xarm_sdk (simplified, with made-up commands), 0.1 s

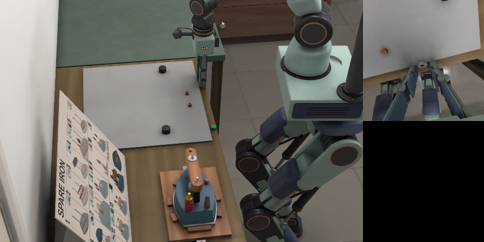R 334 -130 803, 0 -1 -100, 12 -99 1, 29. Base. Camera 419 1419 1988, -1 -75 -66, -100 1 1
arm.set_servo_cartesian([334.2, -129.9, 803.1, 179.6, 0.2, 7.1])
arm.set_gripper_position(179)
base.move(0.0, 0.0, 0.0)

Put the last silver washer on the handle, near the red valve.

arm.set_servo_cartesian([335.2, -129.5, 802.6, 179.9, 0.1, 7.1])
